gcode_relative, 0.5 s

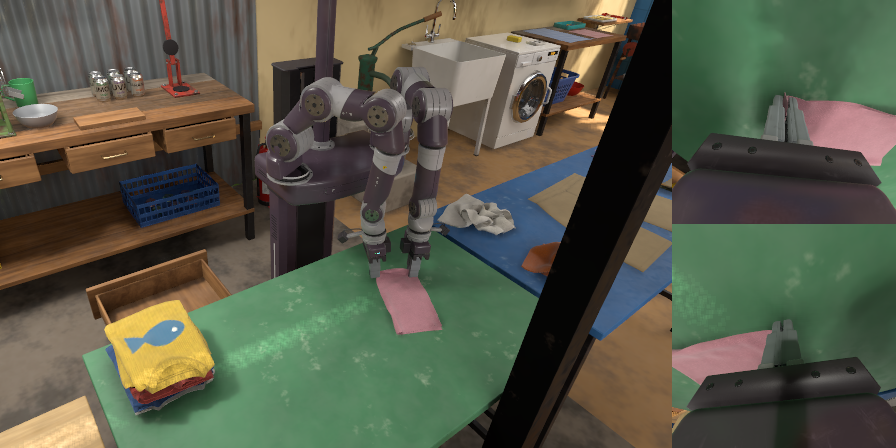R 302 -42 820, 6 10 -99, -89 46 -1, 2. L 354 64 813, 4 -2 -100, 90 -43 5, 7. Base. Camera 1102 -834 1709, -66 52 -55, 59 81 6

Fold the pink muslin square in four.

T1 G91 G1 X1.6 Y-1.4 Z9.6 A0.4 B0.4 C0.0 S5.2
T2 G91 G1 X0.9 Y-0.6 Z9.9 A-0.3 B0.5 C0.1 S0.2
